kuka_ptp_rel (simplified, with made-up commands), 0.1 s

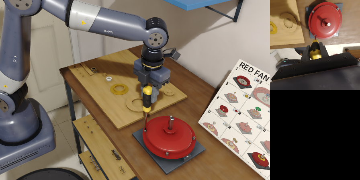R joints 36 30 72 1 79 -47, 449 -276 214, 0 1 -100, 19 -98 -1, 31. Torso joints 498. Base. Camera 52 -738 715, 46 63 -62, 82 -57 3

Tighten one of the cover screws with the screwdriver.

PTP_REL {A1 0.21, A2 0.08, A3 -0.11, A4 0.17, A5 0.01, A6 12.61}
GRIP(21.8)
